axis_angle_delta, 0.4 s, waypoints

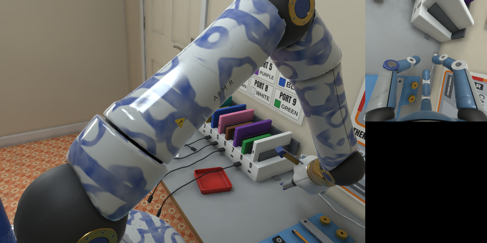R 621 125 889, 42 56 -71, 91 -23 35, 30, tips 0 -23 146, 20 11 146, -20 12 147. Base. Camera 60 -235 1367, 42 77 -47, 89 -46 4

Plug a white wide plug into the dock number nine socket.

position: 9.4 0.3 -2.8; rotation: 0.66 -0.23 -0.72 0.7; gripper: 3.0; index: 0.0 0.0 0.0; middle: 0.0 0.0 0.0
base: 0.0 0.0 0.0
